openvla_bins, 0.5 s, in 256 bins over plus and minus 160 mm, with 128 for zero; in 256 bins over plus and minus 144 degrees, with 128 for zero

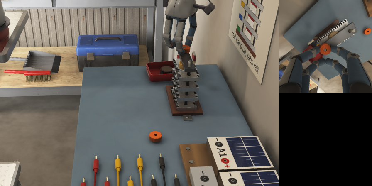R 111 -134 1048, -1 84 54, -51 47 -72, 24, tips 18 -20 146, 18 20 146, -18 6 142, -18 -7 142. Camera 1455, 1 -84 -54

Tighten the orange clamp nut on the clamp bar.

138 125 133 127 166 153 17 128 128 128 128 127 128 128 127 127 128 128 128
